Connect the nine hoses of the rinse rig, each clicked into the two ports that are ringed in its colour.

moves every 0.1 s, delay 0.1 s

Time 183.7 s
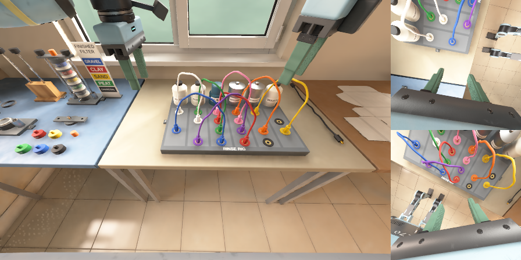C548 R552534314499600500576501565056e611508272 L465545332501600500492500400056e409510282 E500548

R482500484491501492500 L484500530503515513500
R481501484490501492500e476489508 L486500530504515513500
R480502484490501492500e475483504 L488501531504514512500
R479504483490500492500e474483503 L489503531505514512500
R478508483490500492500e473488504 L491507531506515512500
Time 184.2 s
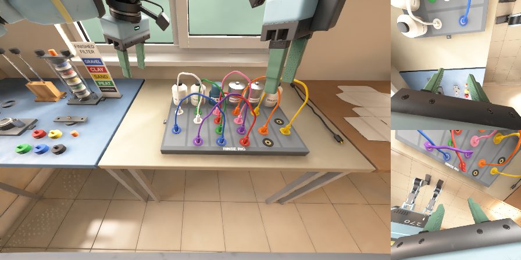C548 R542535306515597482577500563056e598501276 L457545348478597508465500406056e420509286 E500548

R477514483490501492500e472494507 L493512530506515512500
R476519484490501492500e473501510 L495516529507515511500
R478522487491501493500e475506511 L496517526507514510500
R481523489492501494500 L498519522506512509500
R485521491493500495500 L499518517506510507500
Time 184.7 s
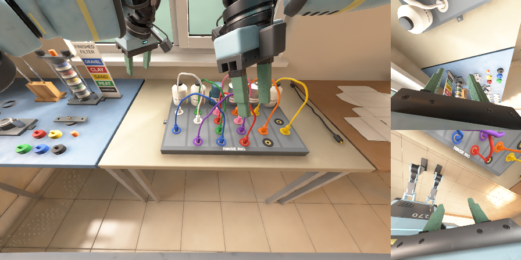C548 R530543297529589465578500562056e583499280 L454552364463589527441500419056e426512288 E500548

R488519493495500496500 L500515513505508505500
R492515494496501497500 L499512508504506503500
R495510496497500498500 L500509505502504502500
R497506499 L500505503501502501500
hold
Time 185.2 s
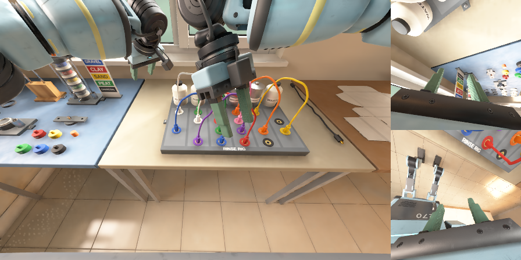C548 R524552293535583456578500562056e576504284 L453559370460583539431500428056e425515289 E500548

R500500500
hold
hold
B502499498
B508495491
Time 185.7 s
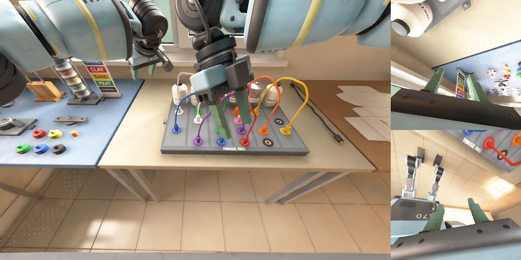C548 R523552293535583456578500562056e575504285 L453560370460583539430500428056e425516289 E500548

B516490483
L502501502500500501500 B525486474
B533481466
B539477459
B544473453
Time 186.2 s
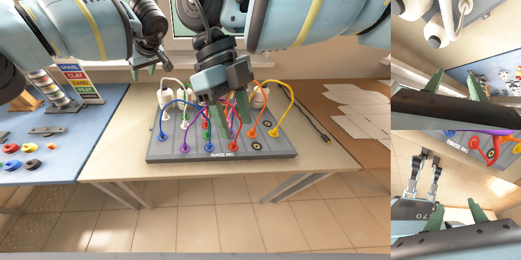C548 R523552293535583456578500562056e576504285 L454560370460583539430500428056e426516290 E500548

B549470447
B553467443
L501501501 B556465440
B558463438
B558463437
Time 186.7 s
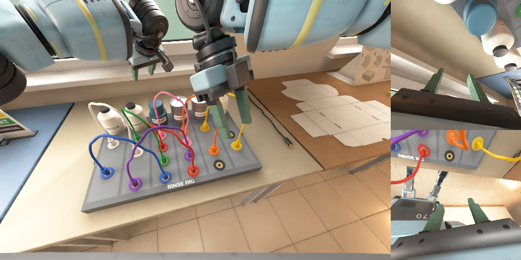C548 R523552293535583456578500562056e576504285 L454560370460583539430500428056e426516289 E500548

B558463437
B556464439
R500500499 B554466442
B550469446
B545472451
